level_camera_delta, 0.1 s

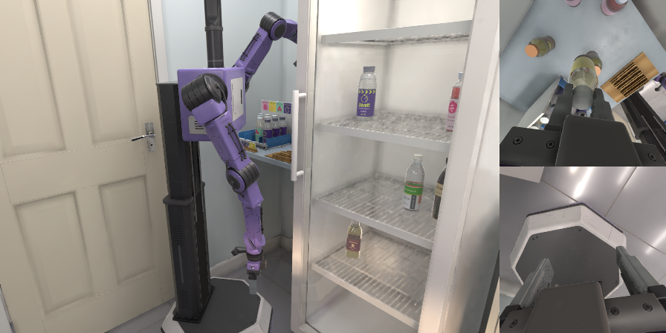R 4 872 1130, 0 100 0, -18 0 -98, 94. L 324 128 1693, 1 100 0, -28 0 -96, 29. Base. Camera 1341, -1 30 95, 100 2 0

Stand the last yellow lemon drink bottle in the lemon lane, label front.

R500500500 L430497528500474500471 B500500500
